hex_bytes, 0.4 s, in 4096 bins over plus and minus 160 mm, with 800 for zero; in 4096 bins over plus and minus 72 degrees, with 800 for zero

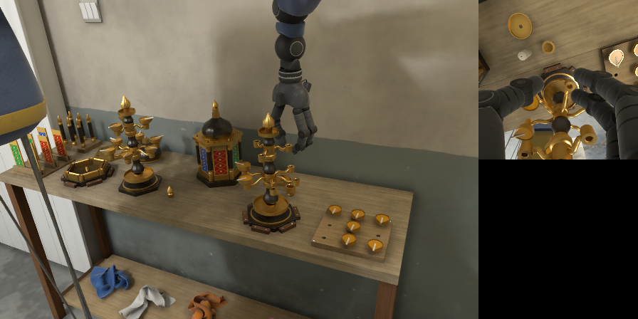R 119 447 1010, 1 100 1, 67 0 -74, 37, tips 0 -30 177, 15 29 178, -15 29 178. Camera 643, -3 44 90, 100 6 0

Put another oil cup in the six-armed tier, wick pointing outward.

8A6A3A89F7F87FBB1BC29800800800800800800800800800
